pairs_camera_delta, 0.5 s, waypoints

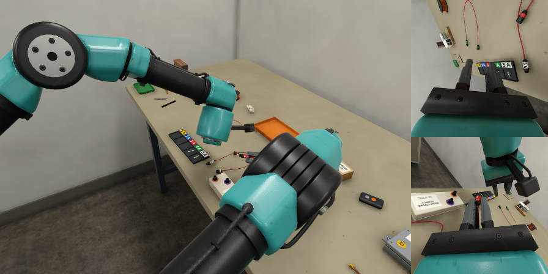R 131 60 767, -94 -17 28, 21 -97 12, 9. L 29 -22 858, 3 4 100, -18 98 -3, 29. Camera 600, -4 -81 -59

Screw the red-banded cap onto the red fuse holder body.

R: position x=+0 y=+0 z=+0 rotation rx=+0.0 ry=+0.2 rz=+0.2 grip=-9 | L: position x=+62 y=+37 z=+29 rotation rx=-33.5 ry=+0.6 rz=+6.7
